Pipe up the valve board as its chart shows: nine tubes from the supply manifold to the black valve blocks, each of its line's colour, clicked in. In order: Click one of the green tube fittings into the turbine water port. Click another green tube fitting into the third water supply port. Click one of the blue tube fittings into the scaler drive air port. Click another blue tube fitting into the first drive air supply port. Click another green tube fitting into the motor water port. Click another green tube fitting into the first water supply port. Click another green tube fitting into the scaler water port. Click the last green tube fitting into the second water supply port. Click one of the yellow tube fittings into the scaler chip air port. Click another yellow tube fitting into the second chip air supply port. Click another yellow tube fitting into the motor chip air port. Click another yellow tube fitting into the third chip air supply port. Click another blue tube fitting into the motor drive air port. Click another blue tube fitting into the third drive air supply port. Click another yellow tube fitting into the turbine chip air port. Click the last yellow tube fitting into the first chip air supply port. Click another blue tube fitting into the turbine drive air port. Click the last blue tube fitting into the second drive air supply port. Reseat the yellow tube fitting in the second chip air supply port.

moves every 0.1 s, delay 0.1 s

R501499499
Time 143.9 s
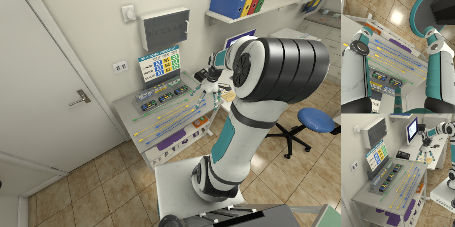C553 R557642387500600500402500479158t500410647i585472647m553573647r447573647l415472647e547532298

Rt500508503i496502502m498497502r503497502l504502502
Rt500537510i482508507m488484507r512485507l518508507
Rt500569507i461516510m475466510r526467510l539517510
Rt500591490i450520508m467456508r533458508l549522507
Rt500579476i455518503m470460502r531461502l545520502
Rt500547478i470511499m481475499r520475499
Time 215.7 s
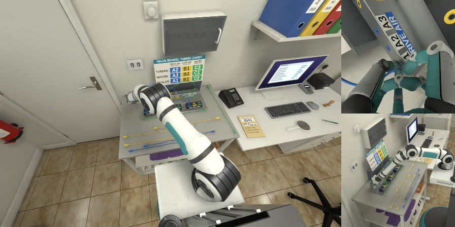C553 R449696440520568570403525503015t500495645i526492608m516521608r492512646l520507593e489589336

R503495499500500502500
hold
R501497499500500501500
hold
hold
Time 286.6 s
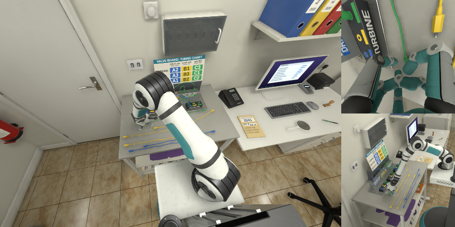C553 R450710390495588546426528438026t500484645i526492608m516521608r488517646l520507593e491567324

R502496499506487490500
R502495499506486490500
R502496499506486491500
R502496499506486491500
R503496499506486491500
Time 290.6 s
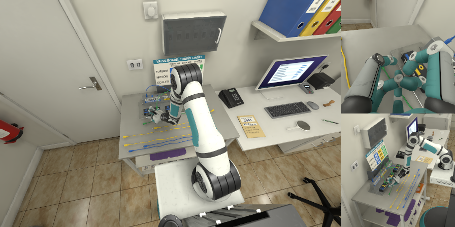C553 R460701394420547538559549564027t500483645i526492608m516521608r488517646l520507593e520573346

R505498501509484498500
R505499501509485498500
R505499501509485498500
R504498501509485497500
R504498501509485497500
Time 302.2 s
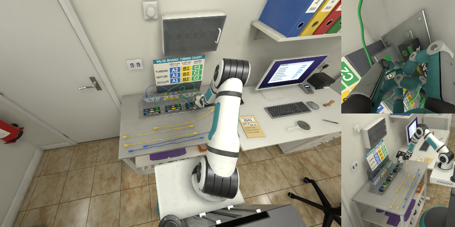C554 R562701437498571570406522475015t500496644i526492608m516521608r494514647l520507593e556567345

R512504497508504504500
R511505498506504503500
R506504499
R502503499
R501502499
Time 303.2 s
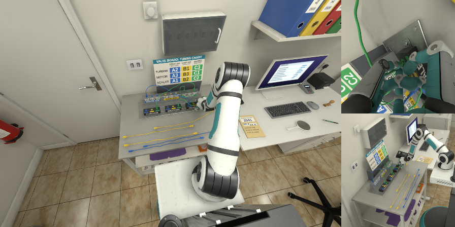C553 R567705437499566575404520481015t500496644i526492608m516521608r494514647l520507593e559572347

hold
hold
hold
R499502499500504500500
R497504498500508499500
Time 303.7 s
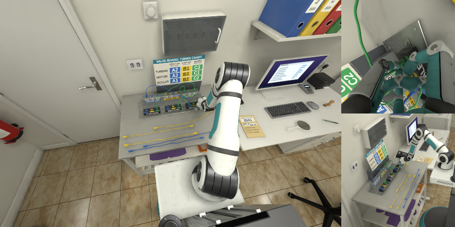C553 R567705437499566576404520482015t500496644i526492608m516521608r493514647l520507593e558572348

R496506498500510498500
R497507498499509497500
R498507498499500497500
R501506498499491498500
R503506498499487499500
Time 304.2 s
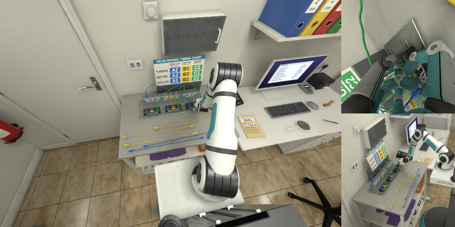C553 R566707437508565576404524489015t500495644i526492608m516521608r492512646l520507593e556573349

R503506499499487499500t500504498
R502506499499486499500t500508495
R501506499499488499500t500512492
R500505499499498499500t500517488
R498505498499508499500t500519486
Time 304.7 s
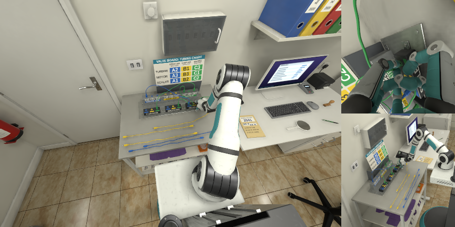C553 R566708437493565576409526469016t500493645i526492608m516521608r490509646l520507593e561574349

R496505498499512499500t500520485
R496506498499512500500
R497506498499508500500
hold
hold
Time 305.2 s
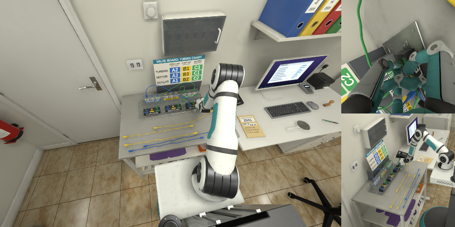C553 R566708437507564576405527486015t500494645i526492608m516521608r490510646l520507593e556574350

hold
R498505498498506500500
R497505498498510500500
R498505498499502500500
R501505498499492500500
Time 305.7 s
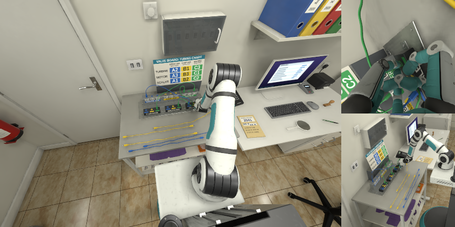C553 R566708437513564576404528493015t500494645i526492608m516521608r490510646l520507593e553574350

R503505498498487501500
R502505498498486501500
R502504499499486500500
R502503498499488500500
R500502498499497500500
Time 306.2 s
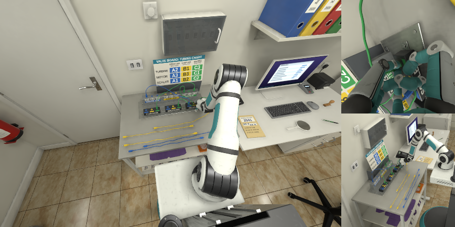C553 R566708437497565576408527473015t500495645i526492608m516521608r491511646l520507593e560575349

R498502498500508500500
R496502498500513500500
R496502498499513500500
R498502498499508500500
hold
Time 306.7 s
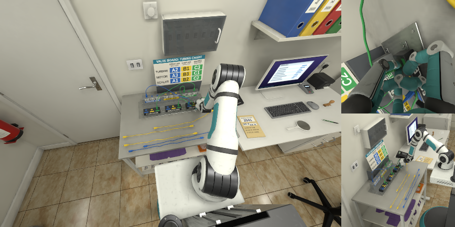C553 R566708437507565576405527485015t500495645i526492608m516521608r492512646l520507593e556574350

hold
hold
R500500498499500502500
R500498498499500503500
R501497498500500503500
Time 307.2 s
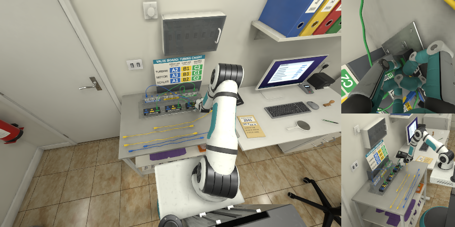C553 R566708437506565576405526486015t500495645i526492608m516521608r492512646l520507593e556574349

R501496498
R500496499500500501500
hold
hold
hold
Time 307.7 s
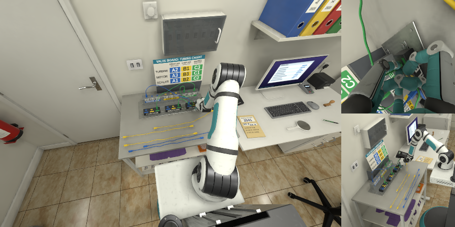C554 R566708436505566575404523486015t500496644i526492608m516521608r493514647l520507593e556573348

Rt500491502r498503500
Rt500487501r495507500
Rt500486501
R500499499t500484502r495506500
Rt500495501r498500500
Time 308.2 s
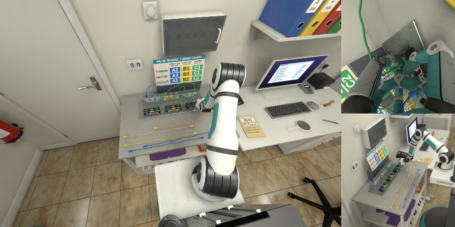C553 R566707437504566575404523486025t500485645i526492608m516521608r490518646l520507593e557573349

Rt500501500r500497500
hold
Rt500503500
Rr500499500
hold
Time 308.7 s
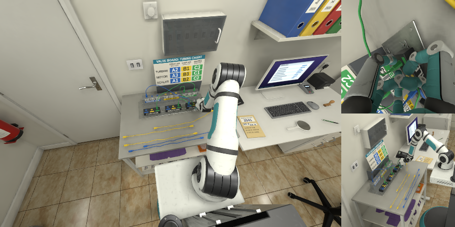C553 R566707437504566575404523486027t500482645i526492608m516521608r489517646l520507593e557573349

hold
hold
hold
hold
hold
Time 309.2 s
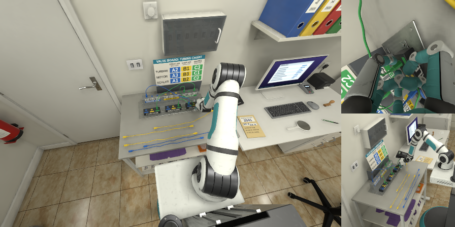C554 R566707437504566575404523486027t500483646i526492608m516521608r488517646l520507593e557573348

hold
hold
hold
hold
hold
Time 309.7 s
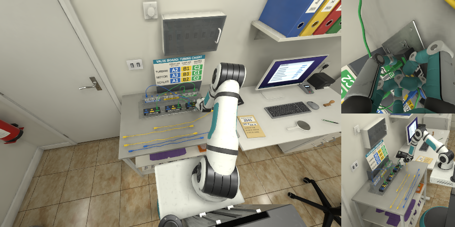C554 R566707437504566575404523486027t500483646i526492608m516521608r488517646l520507593e557573348

hold
hold
hold
R498495493499499502500
R496491488498498503500
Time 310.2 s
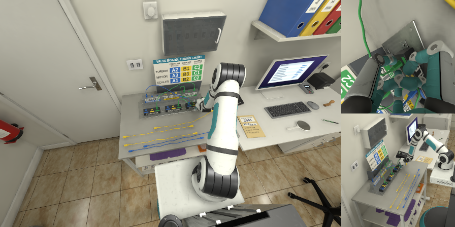C554 R566707436504566575404523485027t500483646i526492608m516521608r488517646l520507593e557572348

R495489489498495505500
R495490492497493508500
R498491493495493508500
R500493493494493506500
R503494494494494505500
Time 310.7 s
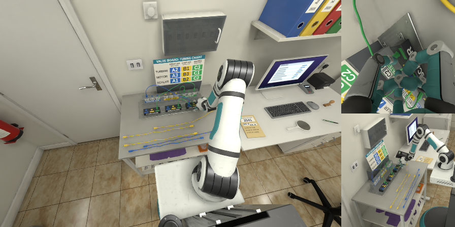C553 R563703431489570570404510474027t500483646i526492608m516521608r488517646l520507593e561566343

R505497494493495504500
R507498495493495502500
R508499495493494500500
R509499495493495499500
R509499496492495497500
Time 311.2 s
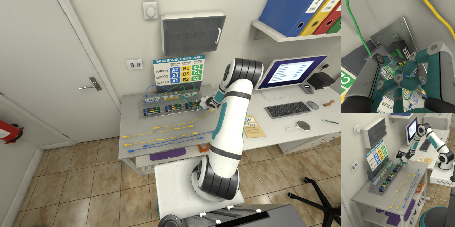C553 R566702429480577560406503465027t500483646i526492608m516521608r488517646l520507593e564565342

R507500496492495496500
R507500496493496495500
R508500496493496493500
R508499496494496492500
R509501495494497492500
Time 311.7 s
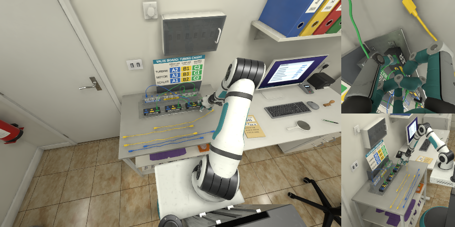C553 R571702427484587546411507456027t500483646i526492608m516521608r488517646l520507593e564564341

R509502495495498492500
R509506498497499494500
R508508499498500497500
R505506499
hold
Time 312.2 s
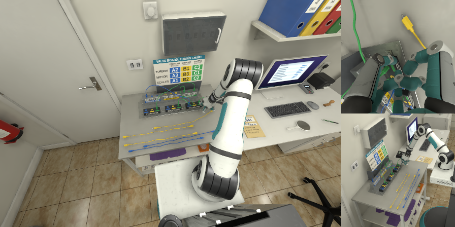C553 R576705426492591540413513453027t500483646i526492608m516521608r488517646l520507593e564566342

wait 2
R500499499
R500498499
R500491498501499499500
R499484497503497497500
R497482496505493493500
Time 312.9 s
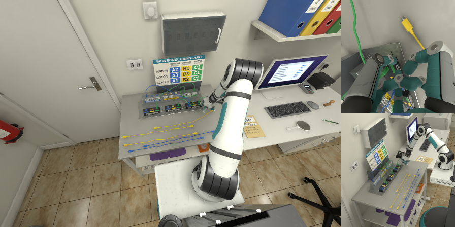C554 R576703425493591541413514452027t500483646i526492608m516521608r488517646l520507593e563564340

R495484493505490490500
R494487491503489488500
R493490490502489487500
R492493490501488487500
R492496489499488487500
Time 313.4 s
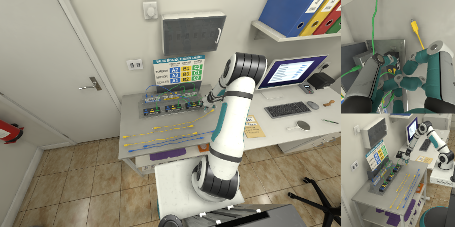C553 R574696423502589546427533440027t500483646i526492608m516521608r488517646l520507593e559557337

R492498489498489487500
R493499490498489487500
R493500490496489487500
R493500490495489487500
R493500490494489487500
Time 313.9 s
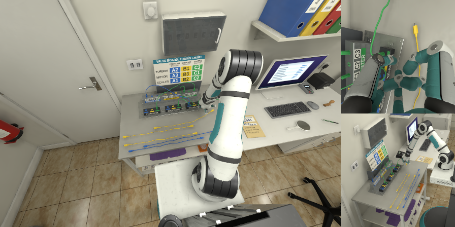C553 R570695417514588545452546425027t500483646i526492608m516521608r488517646l520507593e553554335

R494500491494489487500
R494501492493489488500
R493501492493489488500
R494501492493489488500
R494501492493489488500
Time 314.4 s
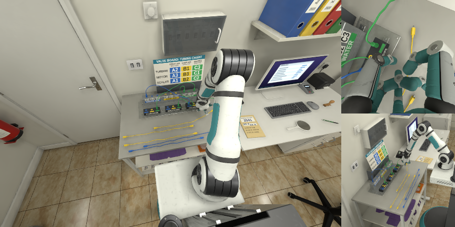C553 R567696413526588539481545413027t500483646i526492608m516521608r488517646l520507593e547554335

R494501492492489489500
R494501492492489489500
R494501492492489489500
R494501492492489489500
R493501492492490489500
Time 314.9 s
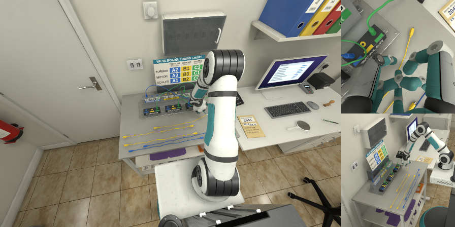C553 R564697408539586533512531406027t500483646i526492608m516521608r488517646l520507593e541555336

R494502492491490489500
R494503492491490489500
R494503492491490489500
R494503492491490489500
R495504491491490489500
